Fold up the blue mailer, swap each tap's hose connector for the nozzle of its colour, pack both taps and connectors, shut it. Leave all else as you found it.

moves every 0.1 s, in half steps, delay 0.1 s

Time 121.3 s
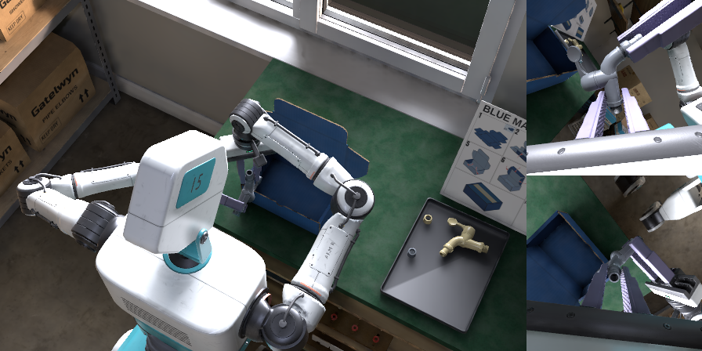C558 R478897494497600501405498469025e537848449 L474911481591503459484410459028e342899484

R500500500500480500500
hold
hold
hold
R500496500
R500492500
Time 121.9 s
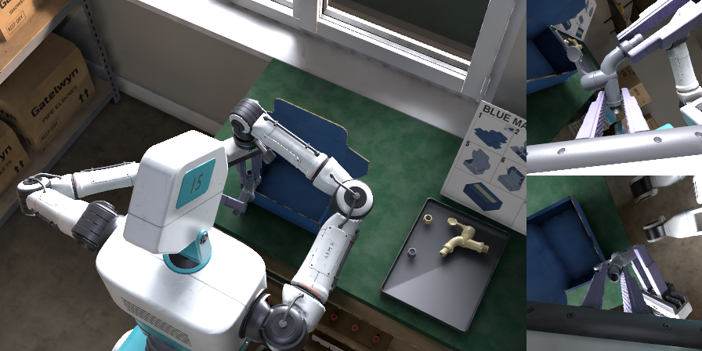C558 R478896494498600500412498453025e536848449 L474911481591503459484410459028e342899484

R500490500
R500490500e500484497
Re502484496
hold
R500500500
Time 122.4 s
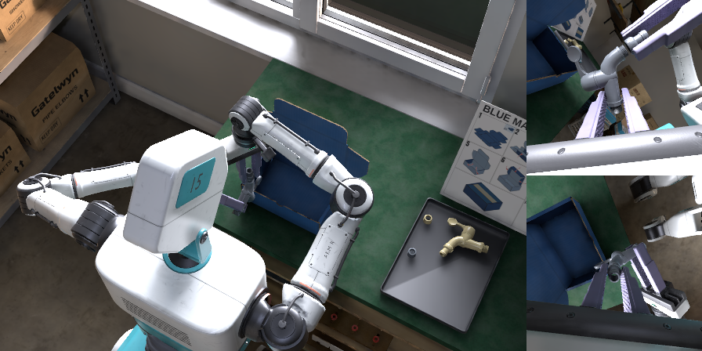C558 R478894494498600500412498453025e536845449 L474911481591503459484410459028e342899484

hold
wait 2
R504496499500532500500
R508492501500562500500
R511490502498570501500
R513494501497570500500e504488495
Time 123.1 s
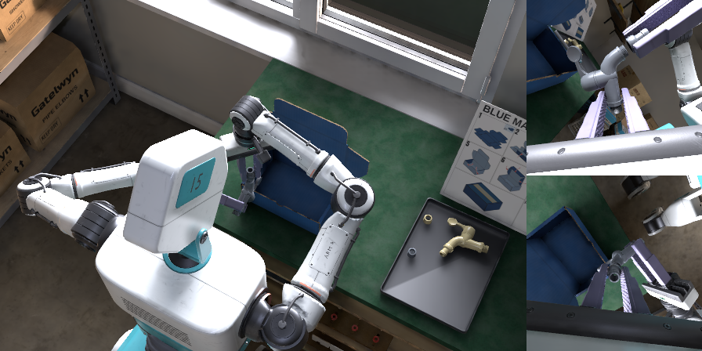C558 R478893494498600501403498475025e537845448 L474911481591503459484410459028e342899484

R513496501497572500500e507482490
R514498502499572498500
R514500502500578500500
R516502501500586500500
R516506501498588501500
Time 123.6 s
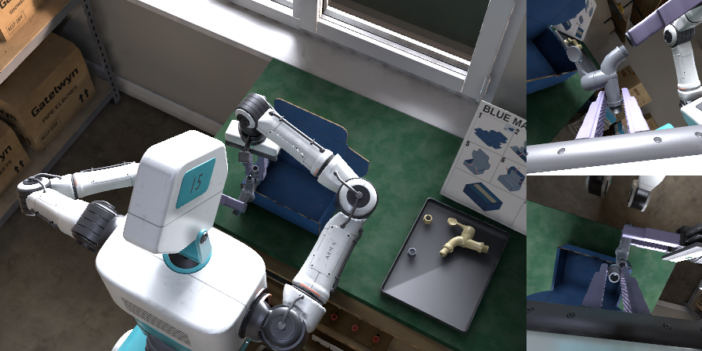C558 R482892495498600501410498544025e539842446 L474911481591503459484410459028e342899484

R516510501497588500500e509492491
R518514502497590500500e510490490
R518514502500590500500e513494491
R518518502500590500500e511498492
R518520502498590501500e511498492
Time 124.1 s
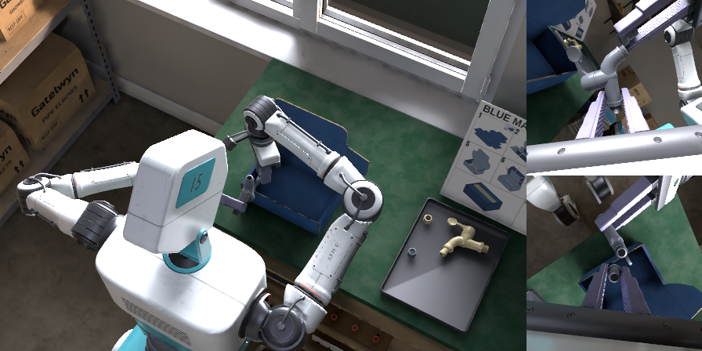C558 R487895495499600501475499597025e542840444 L474911481591503459484410459028e342899484

R521520502497588500500e510500493
R521522502497588500500e510500493
R521524502500590500500e513500491
R524524502500588500500e515502489
R526528501498584501500e513502491
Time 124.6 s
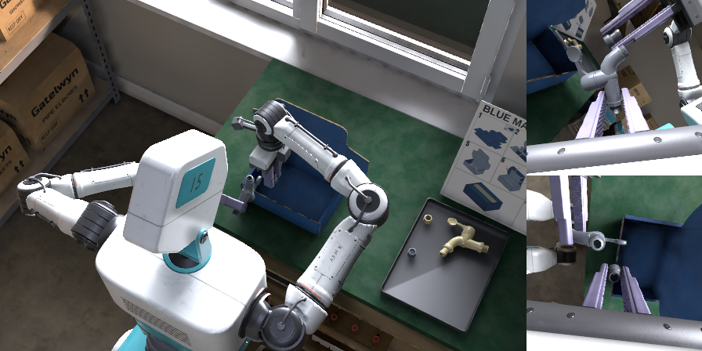C558 R493901495499600500558500582025e545840441 L474911481591503459484410459028e342899484

R527534503498582501500
R531540502500582500500
R531548502499580498500
R534550503499580498500e514514492
R534550503500580500500e516510488
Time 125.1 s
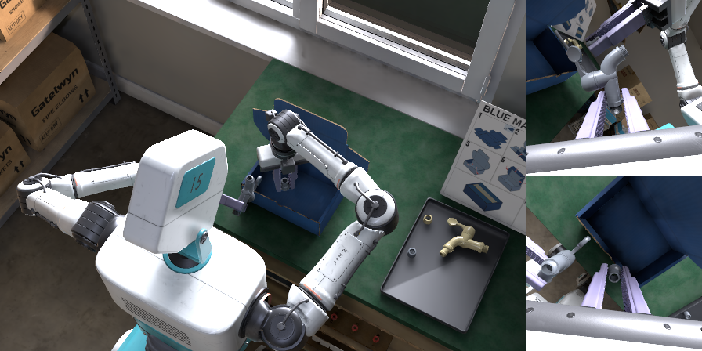C558 R501913496500600500600500508025e550843438 L474911481591503459484410459028e342899484

R532546504500580500500
R530542503500574500500
R527534503502546499500
R523526501
R514514502500502500500
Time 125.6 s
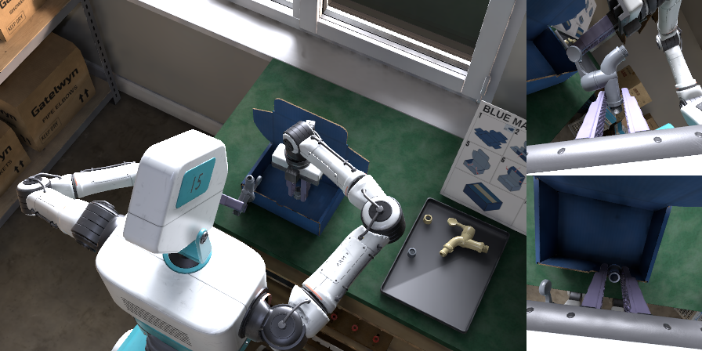C558 R510925497500600500587500451025e553847436 L474911481591503459484410459028e342899484

hold
hold
R499500498
R499506498
R500538500
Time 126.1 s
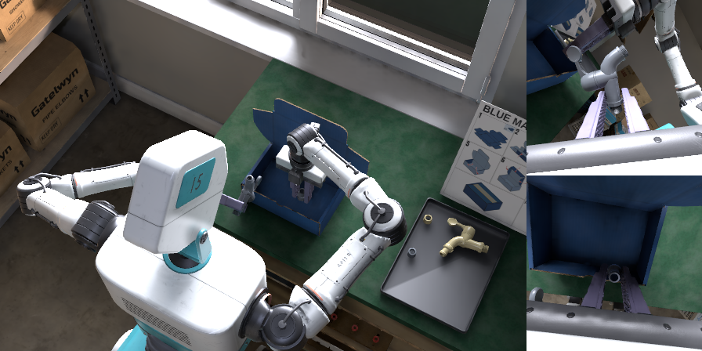C558 R511926497500600500587500451025e554848436 L474911481591503459484410459028e342899484

R500574500e499534508
R500592500e497540510
R500590500e494544512
R500564500e498530504
R500534500502500499510
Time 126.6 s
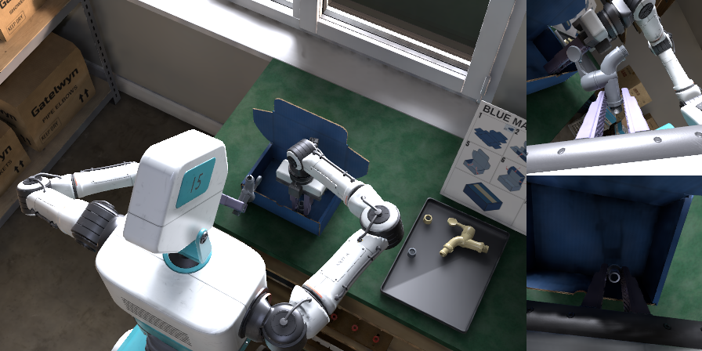C558 R511945497500600499587500451025e553857439 L474911481591503459484410459028e342899484

R500512500500500500508
hold
R500500500
hold
hold
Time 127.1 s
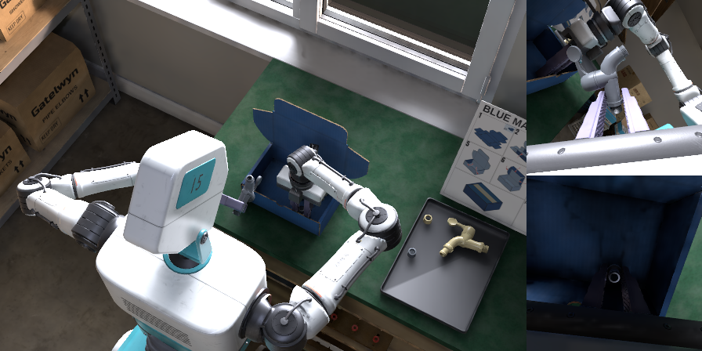C558 R511949497500600500587500450025e552859439 L474911481591503459484410459028e342899484

hold
hold
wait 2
R500456500
R503412500
R511392495
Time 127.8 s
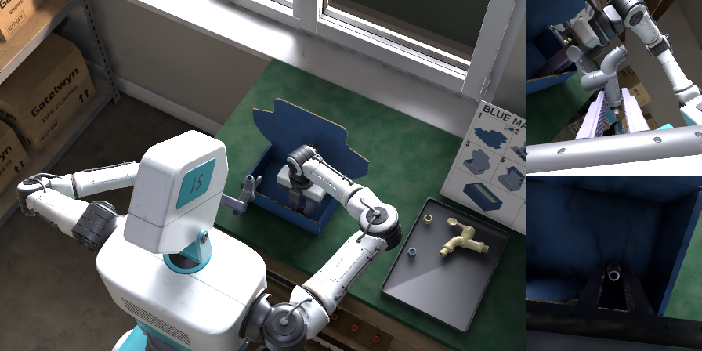C558 R511946497500600500587500451033e553857438 L474911481591503459484410459028e342899484

R526398488500498500509e519448472
R554432479500480500500e533464457
R580470467500462500517e545486443
R600492457498456501500
R608496454497454500500
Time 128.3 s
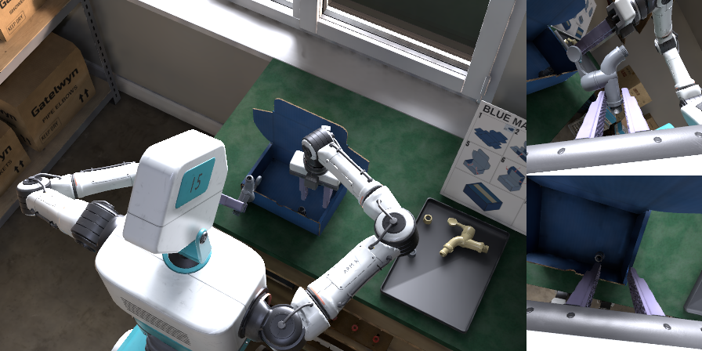C558 R525924491500600501595500468050e564847424 L474911481591503459484410459028e342899484

R598502459499450498500
R586508465499446498500
R578512468499444498500e522508455
R574516469499444498500e519506454
R574518469500446500500e517510456
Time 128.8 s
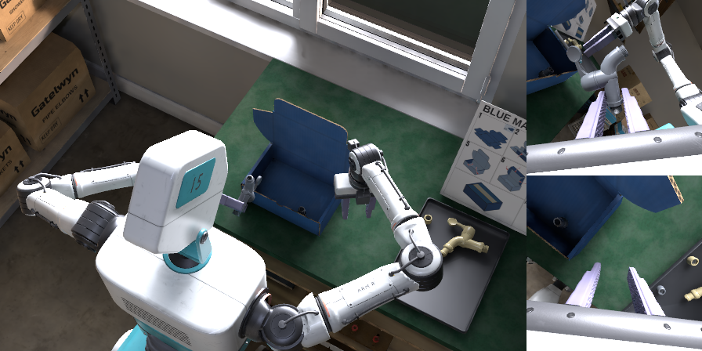C558 R551926481500600500598500518050e572850408 L474911481591503459484410459028e342899484

R578520468500446500500
R586524465499444498500
R592528463499444498500
R598530461502446499500
R595532461502448499500
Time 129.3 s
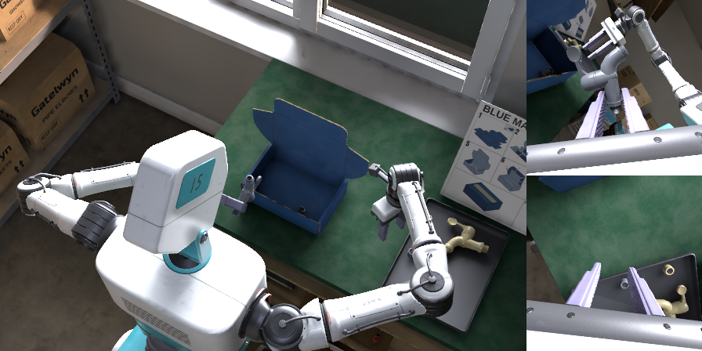C558 R571931472500600499579501561050e576855398 L474911481591503459484410459028e342899484

R560520474499468498500e503504480
R519506492499490498500
hold
R498500501
R500504500500500500486
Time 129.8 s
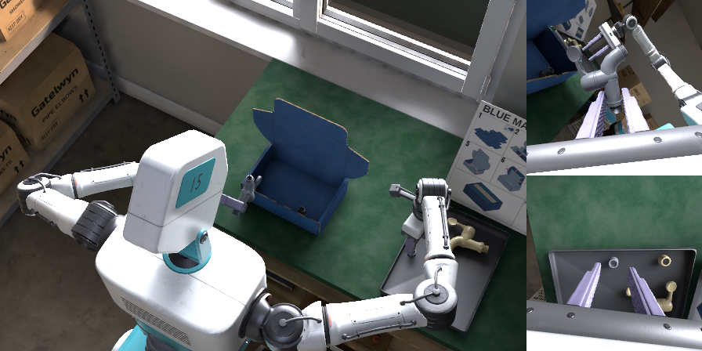C558 R585936467500600500562500579050e577857393 L474911481591503459484410459028e342899484

R496528498
R493554497500500500485
R494556499
R497544500
R500528500
